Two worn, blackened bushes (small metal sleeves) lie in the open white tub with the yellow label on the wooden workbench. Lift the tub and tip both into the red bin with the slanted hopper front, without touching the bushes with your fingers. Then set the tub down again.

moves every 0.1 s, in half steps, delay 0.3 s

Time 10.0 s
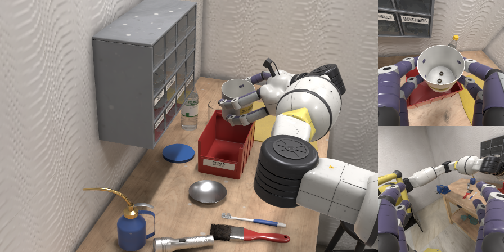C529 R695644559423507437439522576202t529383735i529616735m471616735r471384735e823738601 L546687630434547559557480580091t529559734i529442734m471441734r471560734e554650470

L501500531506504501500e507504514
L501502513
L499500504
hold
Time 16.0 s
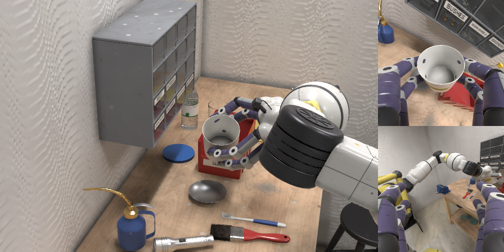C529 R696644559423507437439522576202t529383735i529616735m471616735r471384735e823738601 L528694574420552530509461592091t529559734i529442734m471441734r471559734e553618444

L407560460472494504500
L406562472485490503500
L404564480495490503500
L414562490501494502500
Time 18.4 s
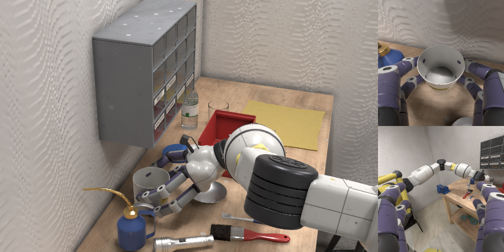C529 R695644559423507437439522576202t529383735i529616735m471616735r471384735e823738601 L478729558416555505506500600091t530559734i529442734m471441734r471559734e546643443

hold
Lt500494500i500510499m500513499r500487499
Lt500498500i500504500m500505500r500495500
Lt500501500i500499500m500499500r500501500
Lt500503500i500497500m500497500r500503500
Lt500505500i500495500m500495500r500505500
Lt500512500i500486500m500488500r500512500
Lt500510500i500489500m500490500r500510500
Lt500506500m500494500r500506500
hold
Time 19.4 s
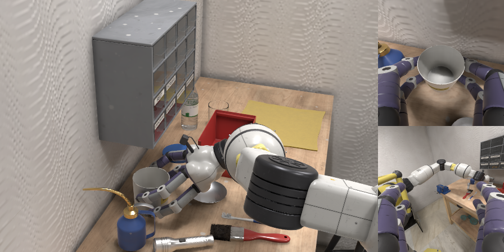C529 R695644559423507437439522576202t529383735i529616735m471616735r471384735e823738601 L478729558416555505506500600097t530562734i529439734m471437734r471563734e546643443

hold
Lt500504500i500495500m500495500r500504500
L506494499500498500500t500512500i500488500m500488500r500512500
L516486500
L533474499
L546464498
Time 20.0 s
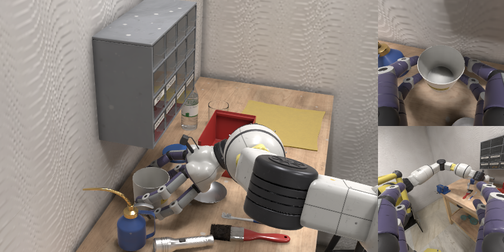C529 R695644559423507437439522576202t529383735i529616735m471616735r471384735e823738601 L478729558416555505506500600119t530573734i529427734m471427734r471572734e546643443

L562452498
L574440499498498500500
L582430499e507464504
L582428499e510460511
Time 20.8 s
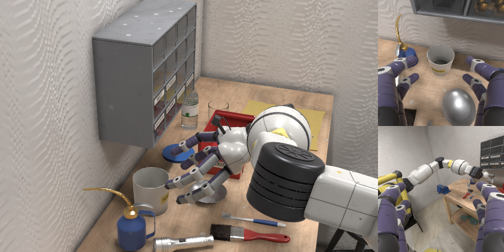C529 R696644559423507437439522576202t529383735i529616735m471616735r471384735e823738601 L502710557416554506506499600141t530584734i529417734m471417734r471583734e547634441

L512488501
hold
hold
hold
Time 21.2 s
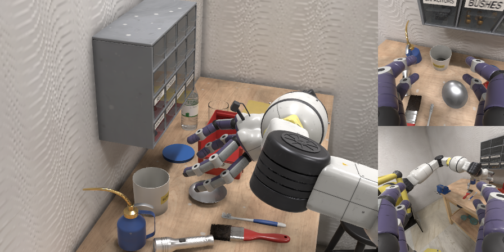C529 R696644559423507437439522576202t529383735i529616735m471616735r471384735e823738601 L513700556416555505506500600141t530584734i529417734m471417734r471583734e549630442

hold
hold
hold
hold
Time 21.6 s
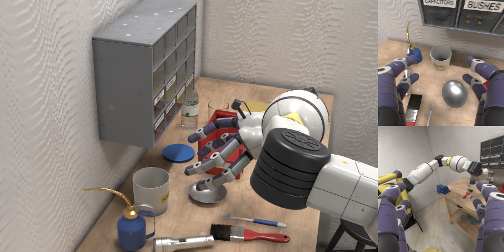C529 R696644559423507437439522576202t529383735i529616735m471616735r471384735e823738601 L513700556416555504505500600141t530584734i529417734m471417734r471583734e549629443

hold
hold
hold
hold
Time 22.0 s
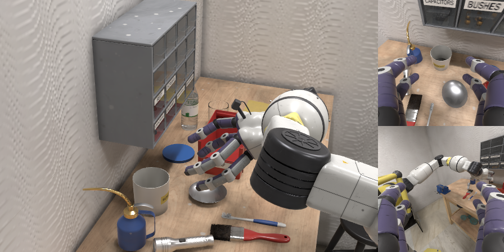C529 R696644559423507437439522576202t529383735i529616735m471616735r471384735e823738601 L513700556416555504505500600141t530584734i529417734m471417734r471583734e549629443

hold
hold
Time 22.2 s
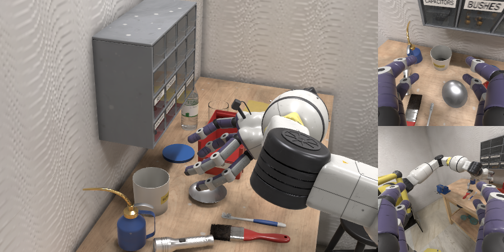C529 R695644559423507437439522576202t529383735i529616735m471616735r471384735e823738601 L513700556416555504505500600141t530584734i529417734m471417734r471583734e549629443

hold
hold
hold
hold
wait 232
done
